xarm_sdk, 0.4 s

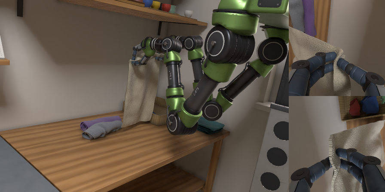R 618 -90 416, 73 0 -69, -68 6 -73, 0, tips 0 -5 142, 12 6 144, -12 6 144. L 619 92 393, 73 -1 -68, 68 5 73, 0, tips 0 8 142, 12 -9 145, -12 -10 145. Base. Camera -292 1039 533, 63 -74 -23, -73 -67 13
right.set_servo_cartesian([618.4, -89.7, 416.1, -133.3, 2.5, -92.4])
right.set_gripper_position(0)
right.move_thumb(0.0, -5.3, 141.7)
right.move_index(11.5, 6.3, 144.0)
right.move_middle(-11.5, 6.4, 144.4)
left.set_servo_cartesian([619.2, 91.9, 393.2, 132.9, 2.3, 91.6])
left.set_gripper_position(2)
left.move_thumb(0.0, 8.1, 142.2)
left.move_index(11.5, -8.9, 144.6)
left.move_middle(-11.5, -9.9, 144.6)
base.move(0.0, 0.0, 0.0)

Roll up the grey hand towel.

right.set_servo_cartesian([618.5, -87.6, 416.3, -133.3, 2.5, -92.4])
right.move_thumb(0.0, 11.5, 132.0)
right.move_index(11.5, -7.1, 137.3)
right.move_middle(-11.5, -7.1, 137.6)
left.set_servo_cartesian([619.3, 94.3, 393.1, 132.8, 2.5, 91.6])
left.set_gripper_position(0)
left.move_thumb(0.0, -9.7, 132.4)
left.move_index(11.5, 7.1, 137.1)
left.move_middle(-11.5, 5.9, 137.3)
